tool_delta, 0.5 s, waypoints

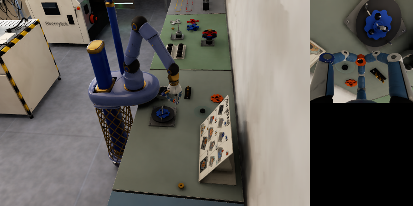R 28 1120 1317, 1 100 0, -17 0 98, 19, tips 0 -19 132, 15 8 131, -13 8 132. Base. Camera 1249, -6 65 76, 100 9 0

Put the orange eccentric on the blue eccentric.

R583519519499501479486t500507496i491495495m510494493 B500500500
